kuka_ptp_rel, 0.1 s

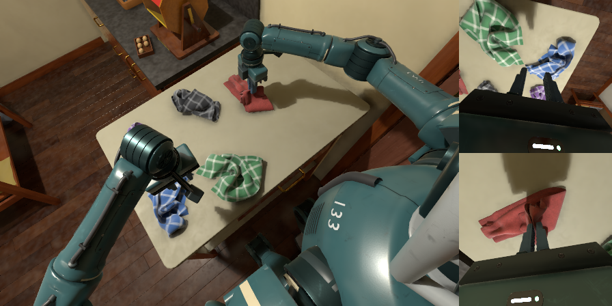R joints 79 20 -75 62 76 -95 -44, 584 -139 902, -1 0 -100, -99 10 1, 6. L joints 85 60 -68 125 93 -104 65, 377 232 1014, 10 0 -99, 0 100 0, 35. Torso joints 367. Base. Camera 146 188 1505, 41 -17 -90, -56 -83 -9

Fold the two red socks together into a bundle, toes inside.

R: PTP_REL {A1 -0.15, A2 -0.92, A3 -0.19, A4 -2.19, A5 -0.22, A6 0.64, A7 -2.19}
R: GRIP(7.1)
